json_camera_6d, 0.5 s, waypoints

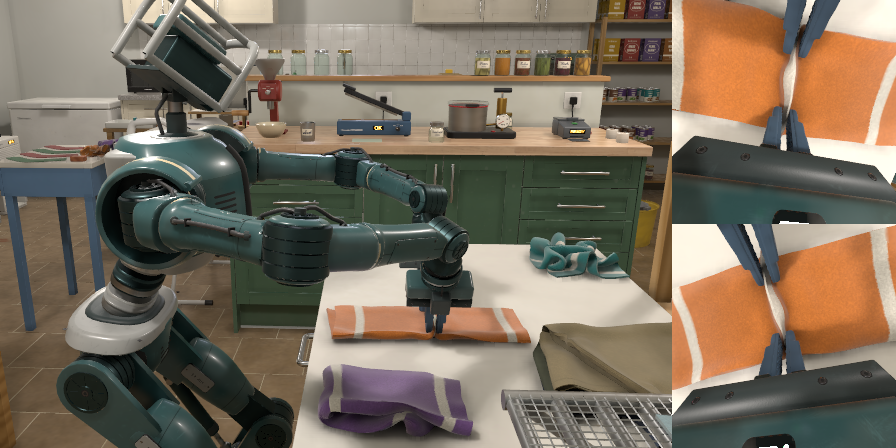R 179 185 1117, 2 77 64, 100 1 -5, 7. L 180 160 1205, -1 100 -4, -100 -1 5, 8. Base. Camera 1312, 0 -96 -28
{"right": {"position": [0.179, 0.185, 1.117], "rotation": [0.043, -0.641, 0.767, 0.999, 0.013, -0.046], "gripper": 0.007}, "left": {"position": [0.180, 0.160, 1.205], "rotation": [-0.050, -0.036, -0.998, -0.999, -0.013, 0.051], "gripper": 0.008}, "base": [0.000, 0.000, 0.000]}

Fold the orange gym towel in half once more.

{"right": {"position": [0.179, 0.166, 1.111], "rotation": [0.032, -0.641, 0.767, 0.999, 0.015, -0.030], "gripper": 0.004}, "left": {"position": [0.180, 0.140, 1.200], "rotation": [-0.039, -0.028, -0.999, -0.999, -0.019, 0.040], "gripper": 0.004}, "base": [0.000, 0.000, 0.000]}
